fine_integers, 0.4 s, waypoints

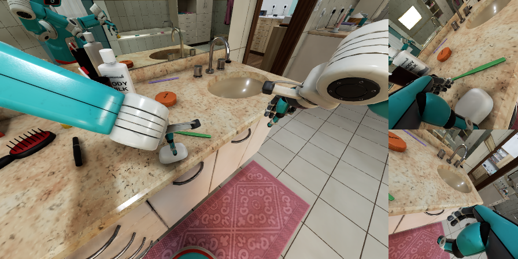R 383 -132 956, 2 14 -99, 98 -19 -1, 24, tips 10 14 82, 16 48 83, 4 47 83, -7 27 44, -14 25 39. L 343 95 895, 9 -18 -98, -90 -44 0, 63, tips 10 8 81, 14 -69 82, 3 -70 83, -8 -70 80, -19 -69 68. Camera 139 10 1145, 70 9 -70, 13 -99 0
38319,-13204,95642,-23437,-19336,-1638,2416,1005,1384,8188,1559,4834,8276,405,4747,8260,-674,2655,4351,-1392,2541,3939,34326,9469,89456,25654,-15994,2618,6340,994,760,8134,1393,-6944,8210,264,-6975,8270,-830,-7025,8021,-1858,-6865,6761

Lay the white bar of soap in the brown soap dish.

38331,-13187,95640,-23445,-19345,-1627,2412,1017,1383,8189,1572,4869,8233,401,4705,8258,-680,2672,4355,-1400,2578,3864,34317,9389,84906,25708,-15797,2676,6340,993,759,8134,1393,-6943,8211,264,-6974,8270,-830,-7025,8021,-1858,-6865,6761
